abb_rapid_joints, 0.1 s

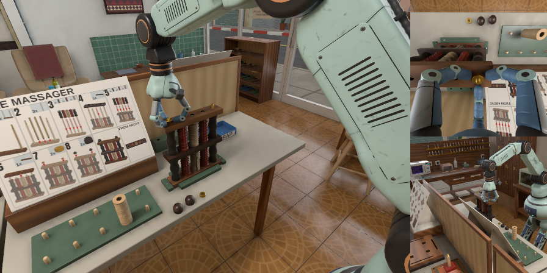R joints -9 27 74 -1 71 -51, 552 83 1065, 0 0 -100, 51 86 0, 28, tips 0 -22 132, 19 11 132, -19 11 132. Torso joints 269. Base. Camera 31 322 1360, 69 -50 -53, -59 -80 -2
MoveAbsJ [-8.6,27.3,74.1,-1.2,70.6,-50.6], vmax, fine, tool0;
g_MoveTo 28.5;
Set_thumb [0.0,-22.4,132.4];
Set_index [18.8,11.2,132.3];
Set_middle [-19.4,11.3,132.3];
Set_torso [268.5];
Set_base [0.0,0.0,0.0];

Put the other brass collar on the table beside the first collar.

MoveAbsJ [-8.6,27.5,74.3,-1.2,70.4,-50.6], vmax, fine, tool0;
g_MoveTo 29.3;
Set_thumb [0.0,-22.9,132.1];
Set_index [20.0,11.2,132.5];
Set_middle [-20.2,11.8,132.3];
Set_base [0.2,0.0,0.0];
